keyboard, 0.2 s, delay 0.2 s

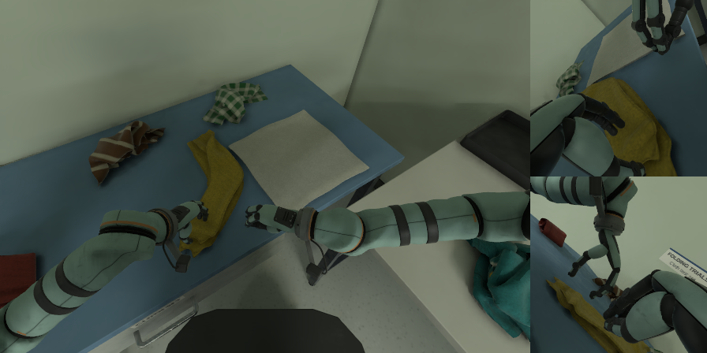R -31 499 224, -58 79 22, -74 -62 27, 0, tips 12 35 104, 19 42 105, 3 41 105. L -156 519 221, 0 100 1, -34 1 -94, 45, tips 12 -10 104, 18 -68 106, 3 -68 105. Base. Head 0 48. Camera 1365, 0 82 57, 100 0 0

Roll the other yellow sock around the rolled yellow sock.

L> f9
